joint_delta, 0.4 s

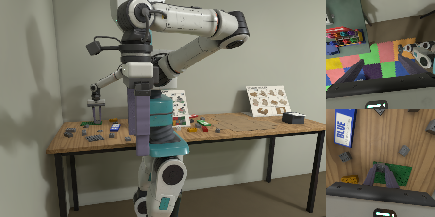R joints 64 85 -95 59 106 -63 -117, 313 -698 812, -1 1 -100, 100 -6 -1, 31. L joints 53 131 -55 106 114 -89 -18, 186 597 1091, 0 0 -100, 0 -100 0, 128. Torso joints 400. Base. Camera 253 1077 1257, -25 -95 -20, -97 25 1

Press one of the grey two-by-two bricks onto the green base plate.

R482483494478518517488490 L498500504502500499504500 B500500500
